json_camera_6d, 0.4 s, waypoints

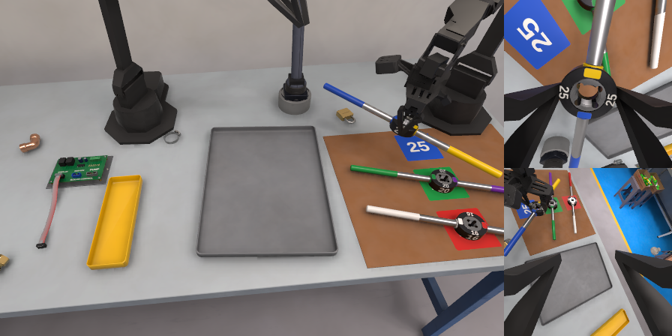R 81 -251 555, 46 85 27, -29 43 -86, 66. L 360 -104 775, -11 71 70, -52 56 -65, 59. Camera 647, -2 -66 -75
{"right": {"position": [0.081, -0.251, 0.555], "rotation": [0.843, -0.311, -0.438, -0.286, 0.431, -0.856], "gripper": 0.066}, "left": {"position": [0.360, -0.104, 0.775], "rotation": [0.845, 0.437, -0.308, -0.523, 0.556, -0.647], "gripper": 0.059}}

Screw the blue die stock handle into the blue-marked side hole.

{"right": {"position": [0.081, -0.251, 0.554], "rotation": [0.844, -0.311, -0.438, -0.286, 0.431, -0.856], "gripper": 0.065}, "left": {"position": [0.437, -0.103, 0.840], "rotation": [0.991, 0.073, -0.112, -0.130, 0.732, -0.669], "gripper": 0.049}}
